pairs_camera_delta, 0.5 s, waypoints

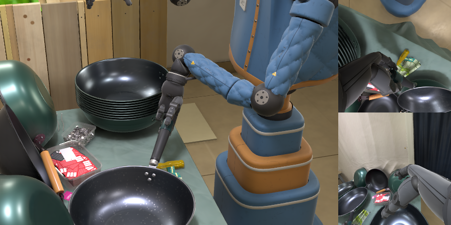R -185 -351 1749, 14 94 -32, -94 2 -34, 96, tips 17 -13 122, 29 106 123, 6 107 125, -18 107 121. L -8 42 1647, -26 75 -60, 17 -58 -80, 37, tips 16 -20 123, 26 -75 124, 6 -73 124, -13 -41 58. Camera 1008, 1 -86 -51

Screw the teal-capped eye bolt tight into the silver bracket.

R: position x=+0 y=+0 z=+0 | L: position x=+0 y=+0 z=+0 rotation rx=+4.6 ry=-14.0 rz=+11.4 grip=+5 thumb thumb_x=+1 thumb_y=+2 thumb_z=+1 index index_x=+0 index_y=-1 index_z=+0 middle middle_x=+0 middle_y=-2 middle_z=+0 ring ring_x=+0 ring_y=+1 ring_z=+8
